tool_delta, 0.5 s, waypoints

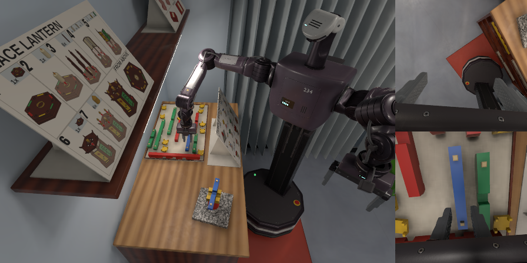R -88 937 900, 0 100 0, 99 0 -10, 30. L 418 573 322, 0 100 -1, -71 1 70, 110. Base. Camera 1806, -2 69 72, 100 3 0

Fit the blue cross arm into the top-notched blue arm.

R500499522500501499500 L500500500500500500500 B500500500
